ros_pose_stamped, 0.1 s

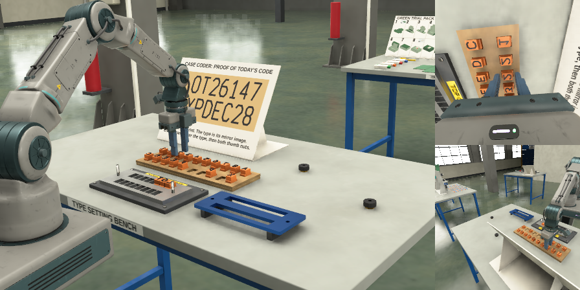R 680 46 42, 0 0 -100, 98 -20 0, 33. Base. Camera -609 -857 535, 82 49 -29, 50 -86 -5
pose: {position: {x: 0.6800, y: 0.0464, z: 0.0424}, orientation: {x: 0.775, y: 0.632, z: -0.001, w: 0.001}}
gripper: {position: 0.0327}
base: {forward: 0.0000, left: 0.0000, turn_left: 0.000}

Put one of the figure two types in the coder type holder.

pose: {position: {x: 0.6801, y: 0.0464, z: 0.0357}, orientation: {x: 0.775, y: 0.632, z: -0.001, w: 0.001}}
